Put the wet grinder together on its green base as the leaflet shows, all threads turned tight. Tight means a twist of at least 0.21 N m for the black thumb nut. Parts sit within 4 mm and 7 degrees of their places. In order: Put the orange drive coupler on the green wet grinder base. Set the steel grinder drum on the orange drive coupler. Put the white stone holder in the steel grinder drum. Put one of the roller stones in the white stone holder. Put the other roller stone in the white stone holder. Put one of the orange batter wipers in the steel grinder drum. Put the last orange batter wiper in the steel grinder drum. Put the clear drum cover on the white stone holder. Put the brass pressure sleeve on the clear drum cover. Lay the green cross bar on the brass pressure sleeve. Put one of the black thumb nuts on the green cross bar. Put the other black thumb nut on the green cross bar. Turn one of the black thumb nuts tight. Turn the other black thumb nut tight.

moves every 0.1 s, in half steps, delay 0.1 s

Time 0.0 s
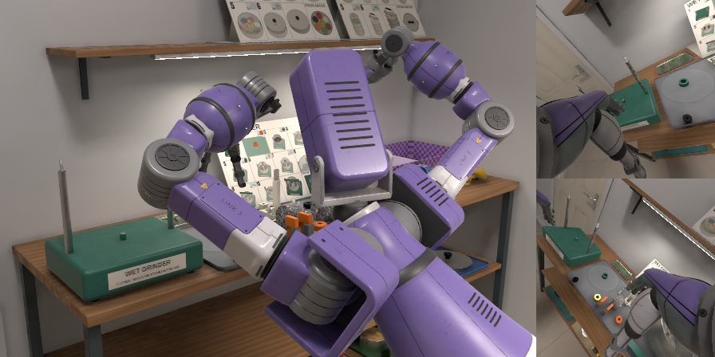C515 R554561627500600500415500553096t515488623i521606624m504606625r487607622e627559591 L474584570500600500584500446096t515512623i521394624m504394625r487393622e459562496

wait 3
R500502500e504498502 L500502500e498496498
Re506494501 Le498494498
Re508492503 Le498492496
Re508492503 Le498492496
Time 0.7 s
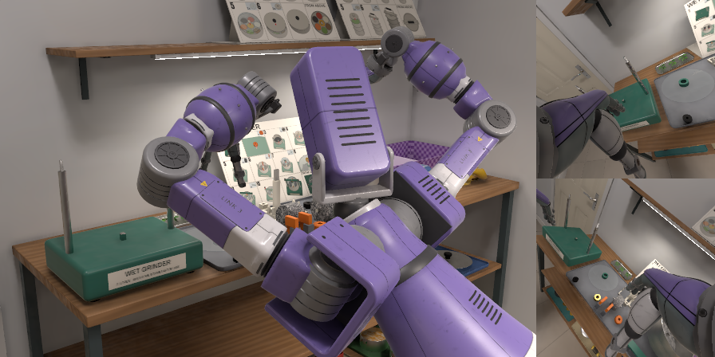C515 R554561627500600500416500554096t515488623i521606624m504606625r487607622e628558591 L474584570500600500584500446096t515512623i521394624m504394625r487393622e458561495

Re508492503 Le498490496
Re511490505 Le498488496
Re513488505 Le497486494
Re513486505 Le497484494
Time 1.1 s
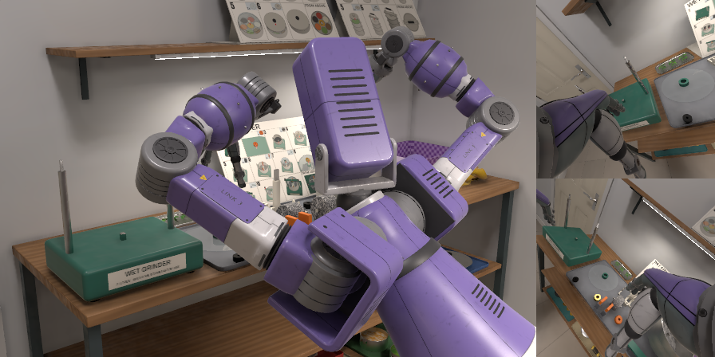C515 R554561627500600500416500554096t515488623i521606624m504606625r487607622e630556592 L474584570500600500584500446096t515512623i521394624m504394625r487393622e458559494

Re513486505 Le497482494
Re513486505 Le497482494
Re515482504 Le497480494
Re515482504 Le497480494
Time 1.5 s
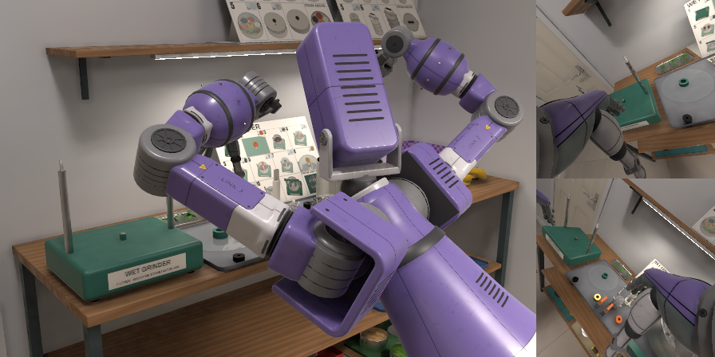C515 R554561627500600500415500553096t515488623i521606624m504606625r487607622e633553593 L474584570500600500584500446096t515512623i521394624m504394625r487393622e458555493

Re515482504 L500502500e497478494
Re515482504 Le497478494
Re514480502 Le497476494
R500502500e514478500 Le499476494
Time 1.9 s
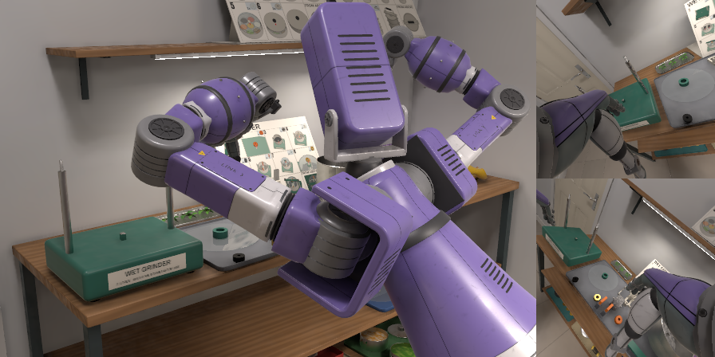C515 R554561627500600500416500553096t515488623i521606624m504606625r487607622e636549594 L474584570500600500584500446096t515512623i521394624m504394625r487393622e457550492

Re512478501 Le498478496
Re512476501 Le498478496
Re512474499 Le500476496
Re512474497 Le500478496
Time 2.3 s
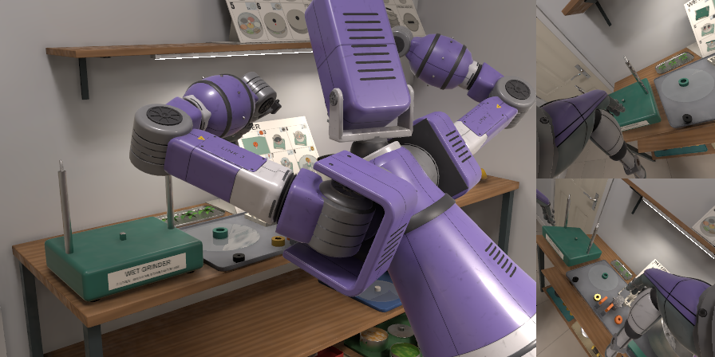C515 R554561627500600500415500553096t515488623i521606624m504606625r487607622e639545593 L474585570500600500584500446096t515512623i521394624m504394625r487393622e457545491

Re512474497 Le500480498
Re511470495 Le500478498
Re511468495 Le500476498
Re511466495 Le500476498
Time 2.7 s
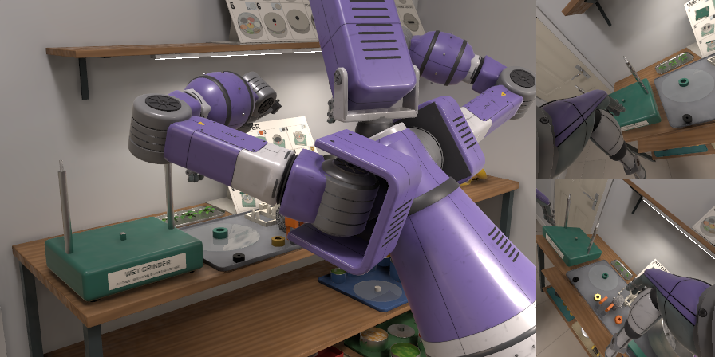C515 R554562627500600500415500553096t515488623i521606624m504606625r487607622e641539593 L474585570500600500584500446096t515512623i521394624m504394625r487393622e457541491

Re511464495 Le502474498
Re509462495 Le502474498
Re509462495 Le502474498
Re510462497 Le504474498
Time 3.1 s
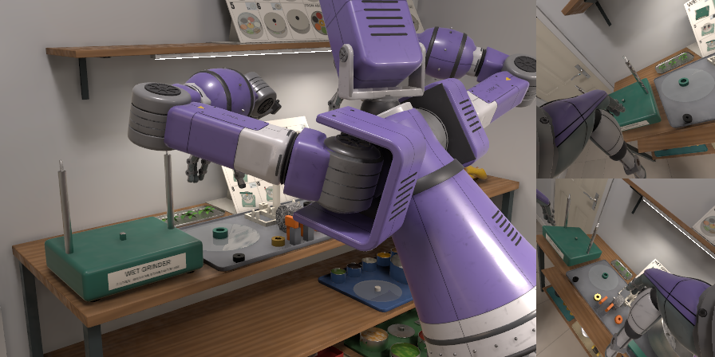C515 R554561627500600500416500553096t515488623i521606624m504606625r487607622e643531591 L474585570500600500584500446096t515512623i521394624m504394625r487393622e457536491

Re508460499 Le504474498
Re508458499 Le506470497
Re506458501 Le508470497
R500500500e506464503 Le508474497
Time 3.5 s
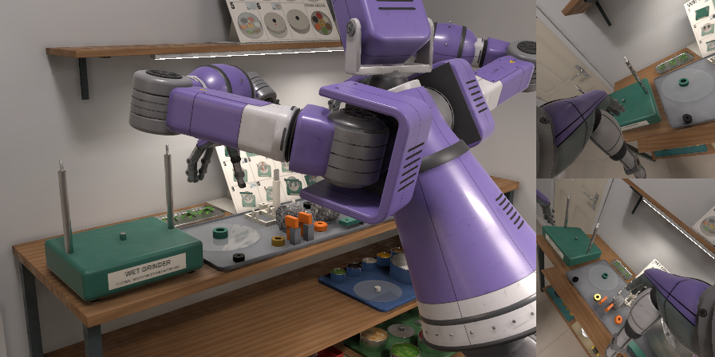C515 R554561627500600500415500553096t515488623i521606624m504606625r487607622e645523591 L474585570500600500584500446096t515512623i521394624m504394625r487393622e459530490

Re504468504 Le508476497
Re504474504 Le508480497
Re502478504 L500498500e508482497
Re502480504 Le508482497
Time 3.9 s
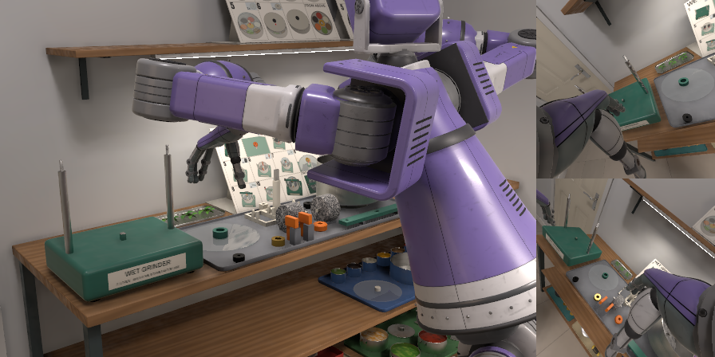C515 R553561627500600500415500553096t515488623i521606624m504606625r487607622e646517592 L474585570500600500584500446096t515512623i521394624m504394625r487393622e460526490

Re502480502 Le508484499
R500496500e502484502 Le506486499
Re502488502 L500498500e506490497
Le504490498
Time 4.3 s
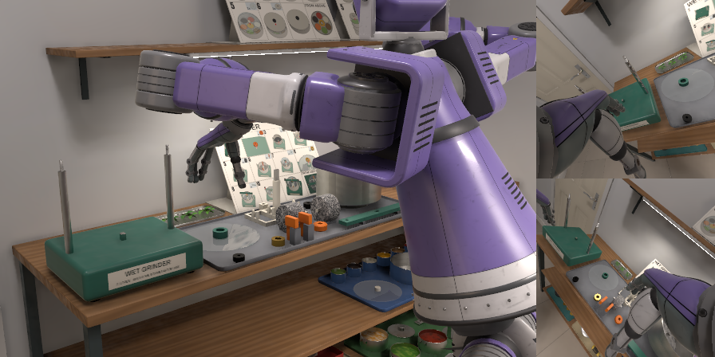C515 R554561627500600500415500553096t515488623i521606624m504606625r487607622e646514593 L474584570500600500584500446096t515512623i521394624m504394625r487393622e462523490

L500496500
hold
L500496500
hold
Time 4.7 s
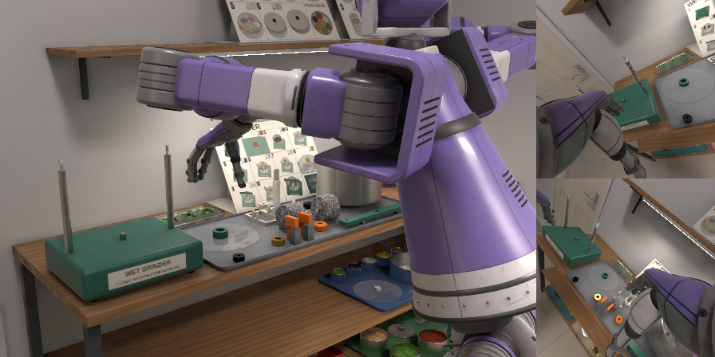C515 R554561627500600500415500553096t515488623i521606624m504606625r487607622e646514593 L474584570500600500584500446096t515512623i521394624m504394625r487393622e462522489

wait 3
Li501500500r500508501
Li502500500m501500500r500538496
Lm502500500r502563471
Li502500500r502555450
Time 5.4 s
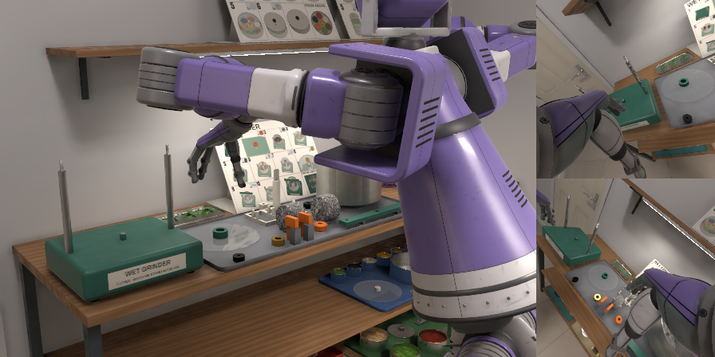C515 R554561627500600500415500553096t515488623i521606624m504606625r487607622e646514593 L474584570500600500584500446096t515512623i523395624m505394625r487431617e462522489

Lr503530453
Lr501506471
hold
Lr500499495
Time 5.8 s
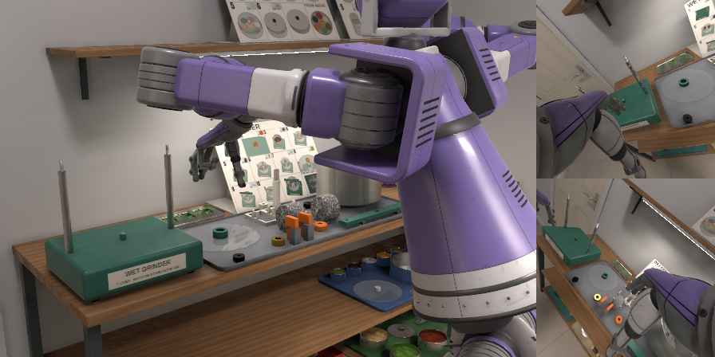C515 R554561627500600500415500553096t515488623i521606624m504606625r487607622e646514593 L474584570500600500584500446096t515512623i524395624m506394625r490460568e462522489

Lt500495501i500509501m500506500
Lt500489501i500514501m500511500
Lt500489501m500512500
Lt500494500i500504500m500510500
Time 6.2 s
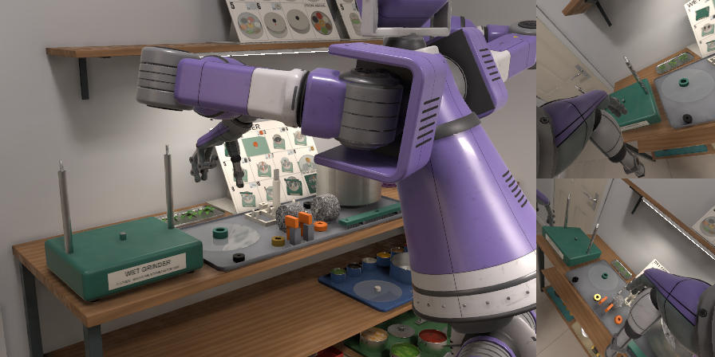C515 R554561627500600500415500553096t515488623i521606624m504606625r487607622e646514593 L474584570500600500584500446080t515502624i524408625m506405625r490460566e462522489

Lt500495500i500502500m500505500
Lt500495500i500503500m500501500
Lt500488501i500507500m500503500r500500498
Lt500497500i500501500m500502500r500500499
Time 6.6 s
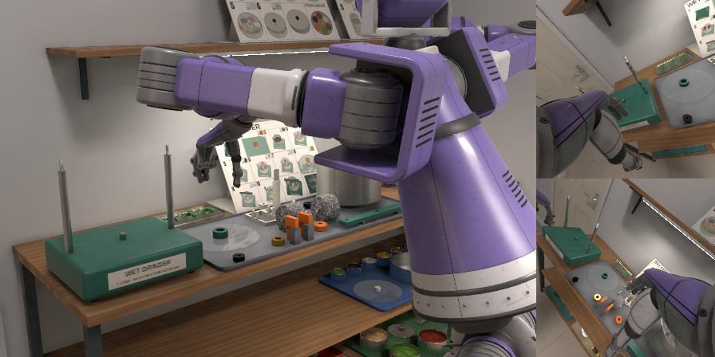C515 R554561627500600500415500553096t515488623i521606624m504606625r487607622e646514593 L474584570500600500584500446071t515496624i524411625m506408625r490460566e462522489

Lt500501500i500498500m500501500r500500501
Lr500500501
hold
hold
hold
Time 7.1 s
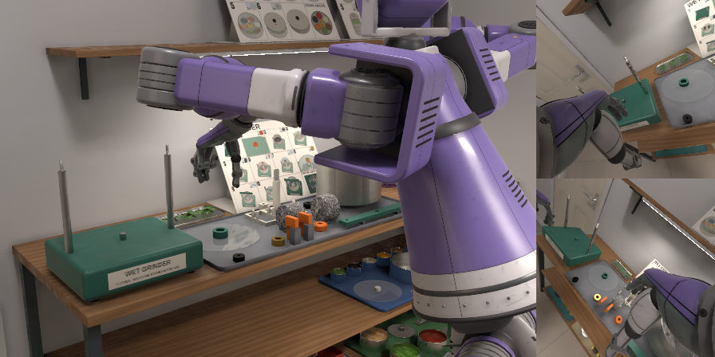C515 R554561627500600500415500553096t515488623i521606624m504606625r487607622e646514593 L474584570500600500584500446072t515497624i524409625m506409625r490460566e462522489

B501499499
B502496497
B504492493
B507487489
B509483486
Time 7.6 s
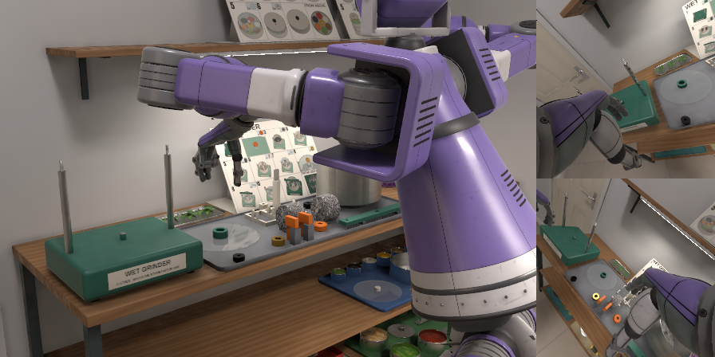C515 R556561630500600500416500555096t515488623i521606624m504606625r487607622e648514595 L475584575500600500583500445072t515497624i524409625m506409625r490460566e462522495

B511479482
B513475479
B515471475
B517468473
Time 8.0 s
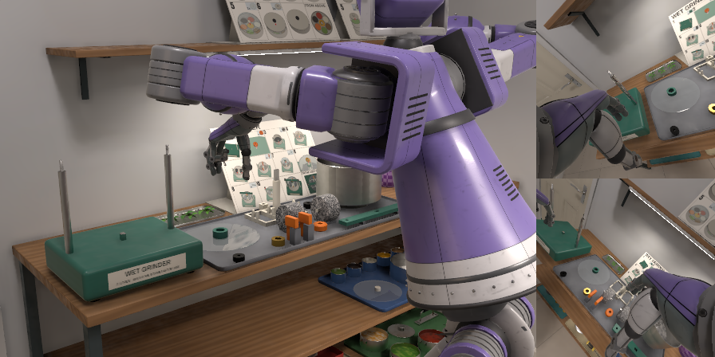C515 R566561644500600500420500560096t515488623i521606624m504606625r487607622e655514601 L482584594500600500580500439072t515497624i524409625m506409625r490460566e463522512

B518465471
B519463470
B519461468
B520460466
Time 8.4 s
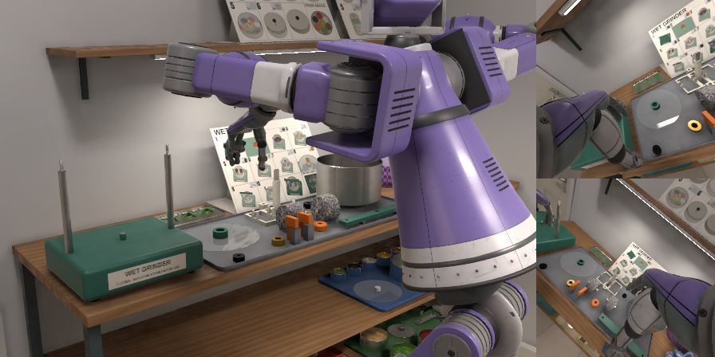C515 R581561661500600500426500567096t515488623i521606624m504606625r487607622e665514610 L493584619500600500574500433072t515497624i524409625m506409625r490460566e467522538

B521460465
B521459465
B521459466
B521459466
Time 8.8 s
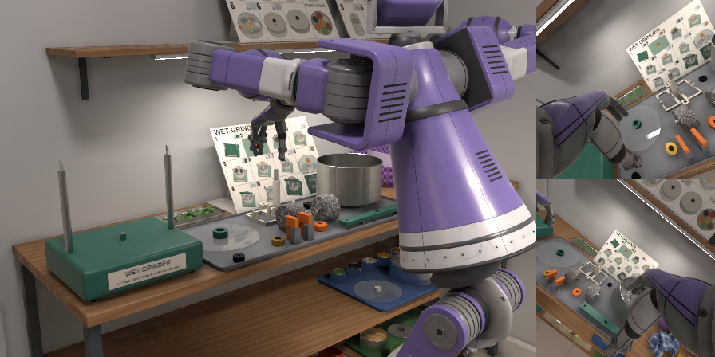C515 R599561678500600500433500574096t515488623i521606624m504606625r487607622e678514619 L507584645500600500567500426072t515497624i524409625m506409625r490460566e473522567

B520461467
B519463469
B517465471
B517467472
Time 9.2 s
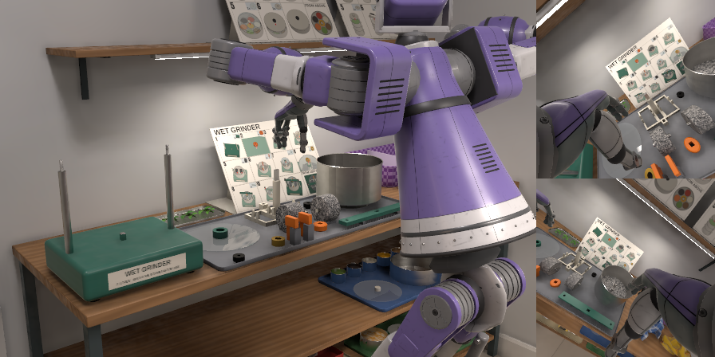C515 R615561690500600500439500579096t515488623i521606624m504606625r487607622e690514626 L520584664500600500561500421072t515497624i524409625m506409625r490460566e482522592

B515470474
B514474478
B512478481
B510482484
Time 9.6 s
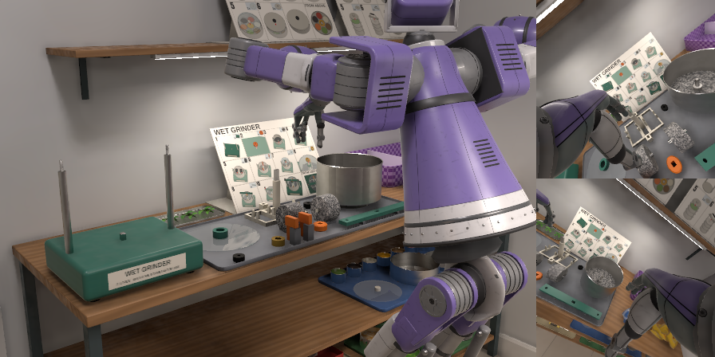C515 R630561700500600500445500583096t515488623i521606624m504606625r487607622e700514631 L534584681500600500555500416072t515497624i524409625m506409625r490460566e489522611

L500500498 B507486488
R500500498 B505490492
B503494496
hold
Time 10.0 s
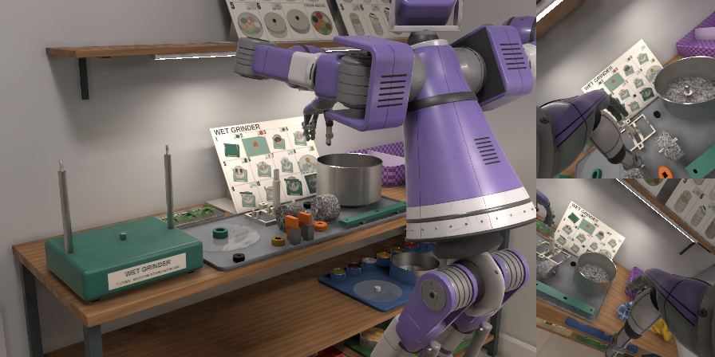C515 R635561703500600500447500585096t515488623i521606624m504606625r487607622e704514632 L539584686500600500553500415072t515497624i524409625m506409625r490460566e493522618

hold
hold
hold
hold
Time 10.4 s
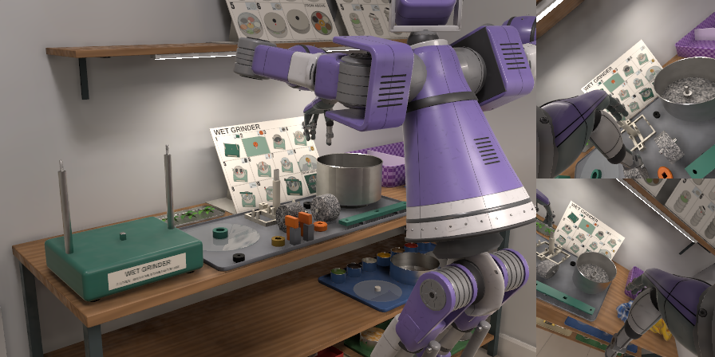C515 R635561703500600500447500585096t515488623i521606624m504606625r487607622e704514632 L538584685500600500553500415072t515497624i524409625m506409625r490460566e493522618

R499510506 L500514496
R498522514500498500500 L501530490
R497544529500492500500 L500558482500498500500
R496560539500488500500 L501578476500496500500
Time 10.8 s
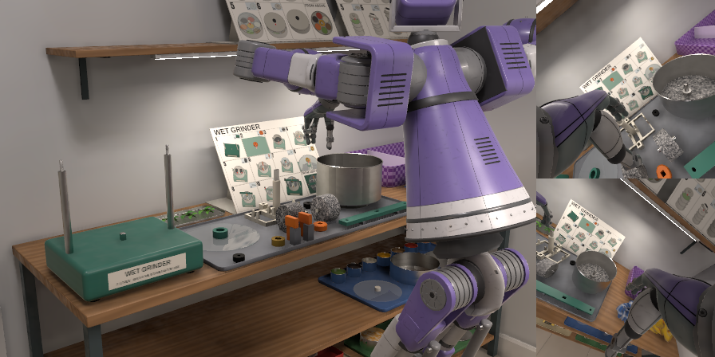C515 R634565706500600500445500583096t515488623i521606624m504606625r487607622e703514635 L538590684500600500554500416072t515497624i524409625m506409625r490460566e492526618

R495570543500484500500 L501596470500494500500e498552500
R495564541500484500500 L500600468500494500500e502554500
R497546529500488500500 L501600470500494500500e504558500
R498530518502492500500 L503602470500494500500e508562499
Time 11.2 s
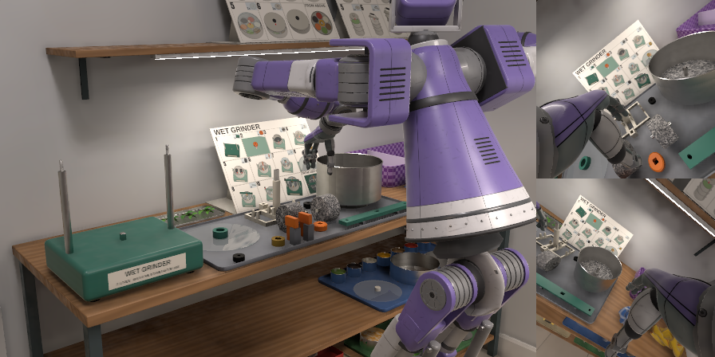C515 R634578714500600499436500577096t515488623i521606624m504606625r487607622e701518643 L539610678500600500557500418072t515497624i524409625m506409625r490460566e493537618

R499514508502496500500 L501596476500494500500e510560499
L502584482500494500500e512554499
L501566490e512542501
L502540498
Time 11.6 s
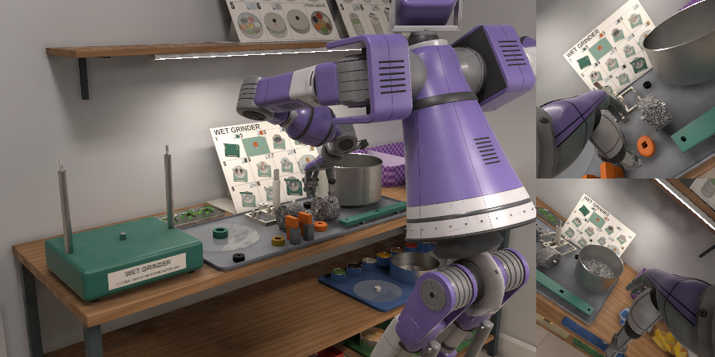C515 R633580715500600500435500576096t515488623i521606624m504606625r487607622e701519644 L539628674500600500560500420072t515497624i524409625m506409625r490460566e495548618

L502518502
hold
L500500500
hold
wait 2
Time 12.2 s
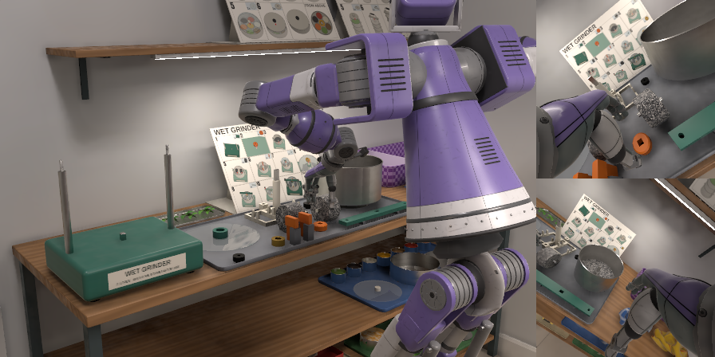C515 R633580715500600500435500576096t515488623i521606624m504606625r487607622e701519644 L539630674500600500560500420072t515497624i524409625m506409625r490460566e496550618

L500510500t500495500i500505500m500505500
L498524500500498500500
L498546498t500495500
L498560500t500496500i500505500m501505500e514534498
L498562498t500496500i500505500m501505500e516534500
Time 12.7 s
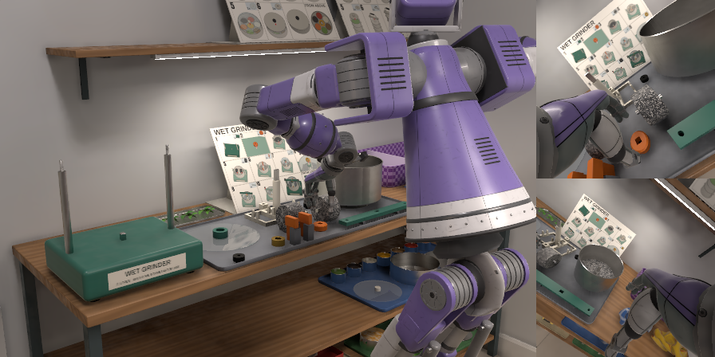C515 R633580715500600500435500576096t515488623i521606624m504606625r487607622e701519644 L539638674500600499561499421062t515492624i524415625m506415625r490460566e497555618

L498552500t500496500i500505500m500505500e516528500
L500536500t500496500i500505500m500505500
L502528500t500496500i500505500m500505500
L500514500t500496500i500505500m500505500
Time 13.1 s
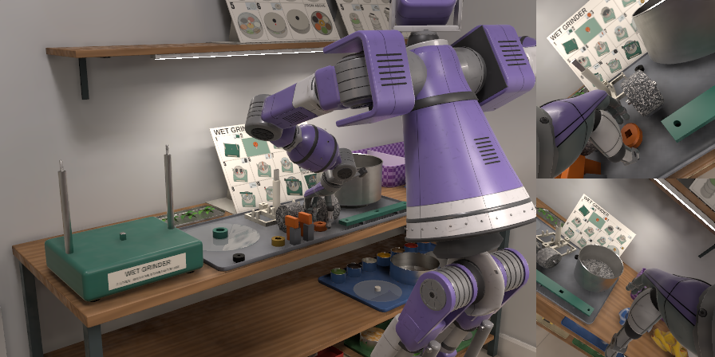C515 R633580715500600500435500576096t515488623i521606624m504606625r487607622e701519644 L539646674500600499561500421052t515487624i524420625m506420625r490460566e500559617

Lt500496500i500505500m500505500
Lt500496500i500505500m500505500
L500500500t500496500i500505500m500505500
Lt500496500i500505500m500505500
